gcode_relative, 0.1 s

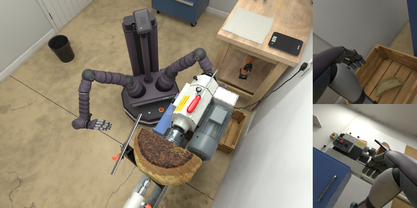R 463 -390 679, 42 84 -34, 17 30 94, 74, tips 15 -2 140, 21 86 141, 4 87 140, -13 87 136, -28 90 121. L 445 561 406, -2 -1 -100, -92 -39 2, 112, tips 15 22 139, 21 -105 140, 4 -105 141, -12 -106 136, -27 -104 122. Camera 1102 -147 2053, -47 9 -88, 24 97 -3

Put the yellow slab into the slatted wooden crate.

M2
